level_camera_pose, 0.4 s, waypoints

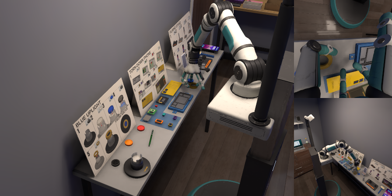R 283 1126 1705, -4 95 -31, -98 -10 -18, 55, tips 0 -36 137, 113 -36 129, 21 29 137, -21 29 137, -112 -36 129. Base. Camera 1166, 0 58 81, 100 0 0
R571782676496595469402490482055t500500500i500500500m500500500r500500500l500500500 B500500500

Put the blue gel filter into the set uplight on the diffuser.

R572782675495594468402490486055l502500502
